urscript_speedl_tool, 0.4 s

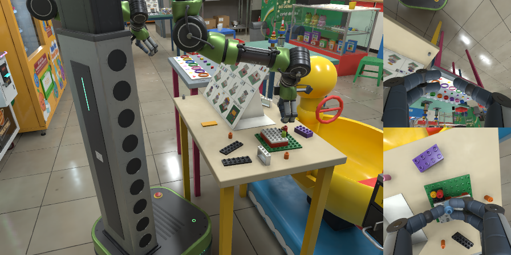R 324 464 923, 3 100 -7, 4 -7 -100, 6, tips 0 -12 129, 12 11 131, -12 11 131. L -207 299 1341, 27 91 33, -72 -4 69, 20, tips 0 19 130, 12 -18 131, -12 -18 131. Base. Camera 542, -2 46 89, 100 3 0

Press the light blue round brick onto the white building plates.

speedl(in_tool([-0.027, -0.018, 0.031, 0.01, 0.00, -0.19]), a=5) # right
rq_move(255) # right
set_thumb([0.000, 0.000, 0.000]) # right
set_index([0.000, 0.000, 0.000]) # right
set_middle([0.000, 0.000, 0.000]) # right
speedl(in_tool([0.000, 0.000, 0.000, 0.00, 0.00, 0.00]), a=5) # left
rq_move(214) # left
set_thumb([0.000, 0.000, 0.000]) # left
set_index([0.000, 0.000, 0.000]) # left
set_middle([0.000, 0.000, 0.000]) # left
set_base([0.000, 0.000, 0.000])
